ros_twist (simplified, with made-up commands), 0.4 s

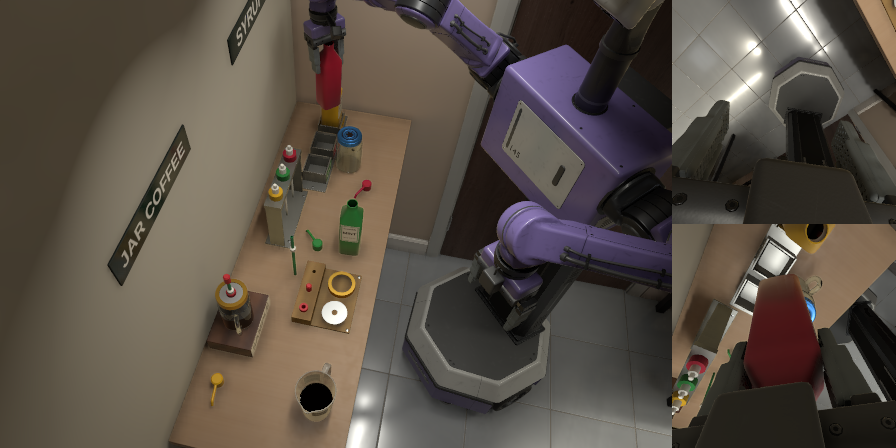R 342 -558 331, -1 14 -99, -100 -7 0, 59. L 409 223 410, 0 0 -100, 0 -100 0, 94. Base. Camera 872 484 1280, -27 -50 -82, -89 46 1

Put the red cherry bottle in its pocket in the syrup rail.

right_twist: {linear: {x: 0.014, y: -0.003, z: -0.203}, angular: {x: 0.00, y: 0.00, z: -1.16}}
right_gripper: {position: 0.053}
left_twist: {linear: {x: 0.000, y: 0.000, z: 0.000}, angular: {x: 0.00, y: 0.00, z: 0.00}}
left_gripper: {position: 0.094}
cmd_vel: {linear: {x: 0.000, y: 0.000}, angular: {z: 0.000}}
